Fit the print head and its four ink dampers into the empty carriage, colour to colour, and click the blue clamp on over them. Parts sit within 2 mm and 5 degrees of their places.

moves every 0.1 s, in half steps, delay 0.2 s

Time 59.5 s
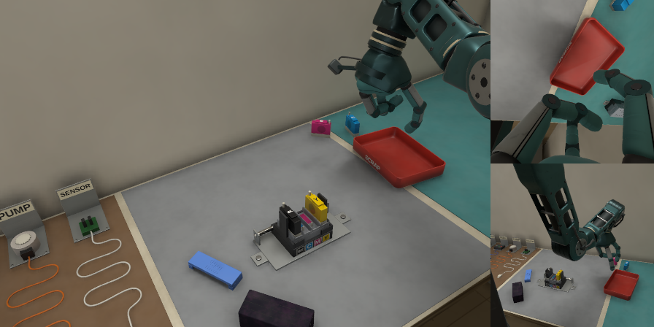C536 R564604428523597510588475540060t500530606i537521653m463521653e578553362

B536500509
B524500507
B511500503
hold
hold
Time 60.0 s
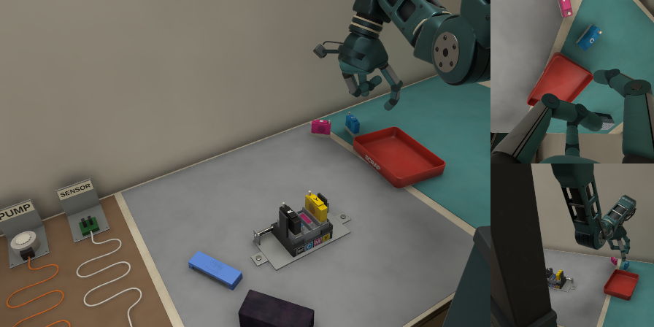C536 R561605448523597510587475542060t500530606i537521653m463521653e577553384

hold
hold
hold
R496504518
R493504529
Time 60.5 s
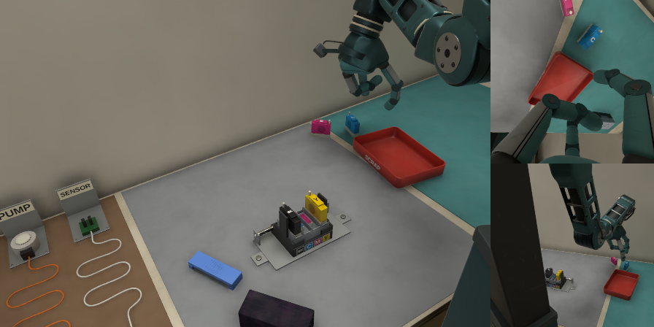C536 R561604447523597510587475542060t500530606i537521653m463521653e577553385

R488504544
R485508554500498500500
R486524554
R491540546
R493546534501500503500
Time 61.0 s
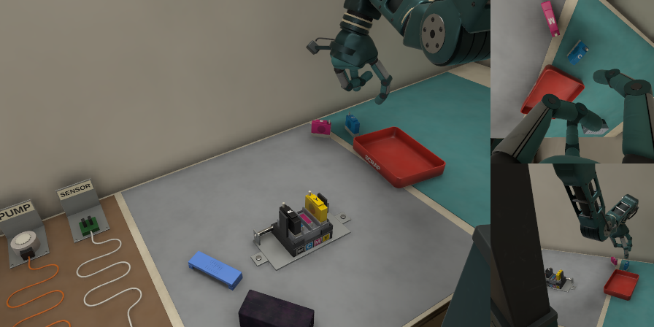C536 R558606458523597510587475543060t500530606i537521653m463521653e575550394

R493544523
R493534515
R495522509500498500500
R497512503
hold
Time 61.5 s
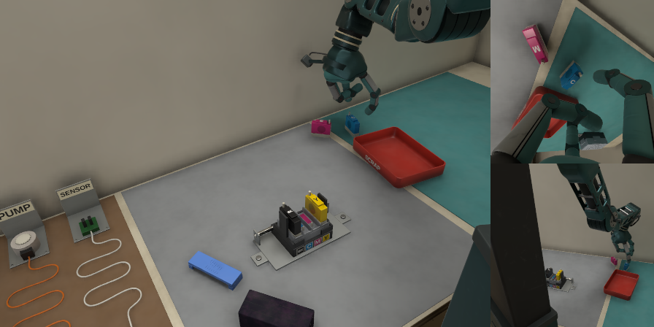C536 R556617465522597510587476543060t500530606i537521653m463521653e573545403

R500500500
hold
R500500500502502501500
R498504499508508502500
R497510497511514504500
R496512494513516506500
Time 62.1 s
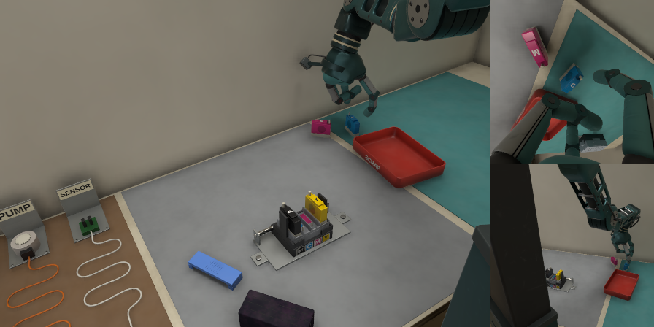C536 R556618466522597511587476543060t500530606i537521653m463521653e572544404

R496512494513516506500
R497512495513518504500
R497514497513516504500
R497522497508510502500
R498530499
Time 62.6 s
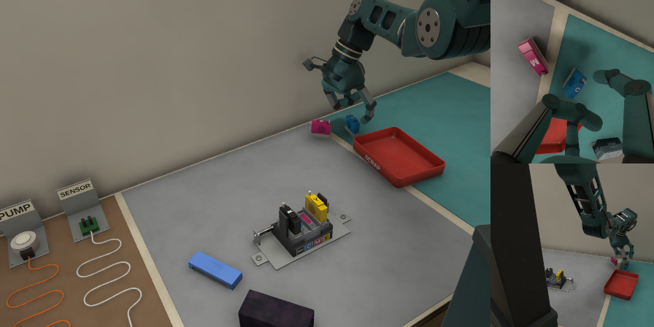C536 R555621465520596519593476526060t500530606i537521653m463521653e574549396

R500528500
R500520500
R500510500
hold
hold
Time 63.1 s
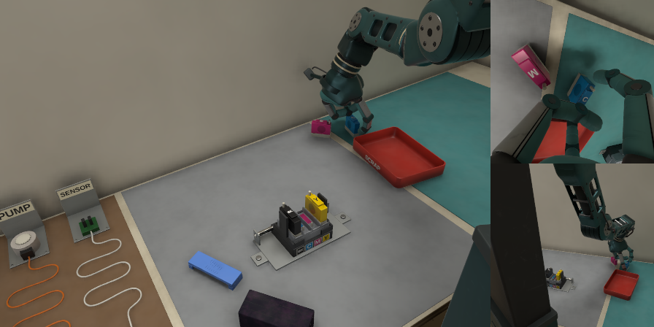C536 R555628465520596521595476521060t500530606i537521653m463521653e574549395

hold
hold
Ri482489500m518490500
hold
hold
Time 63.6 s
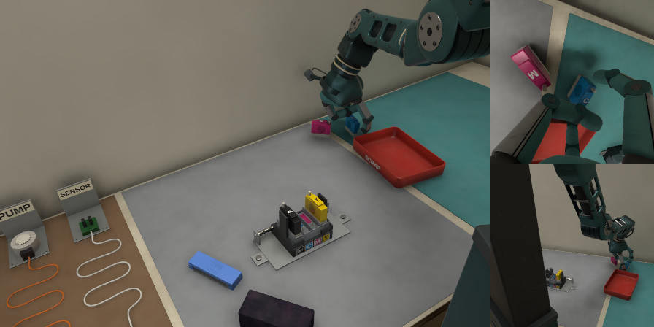C536 R555628465519596521595476522059t500530606i537521653m464521653e574549395

Ri482489496m518489496
Ri478487494m522487494
hold
hold
hold
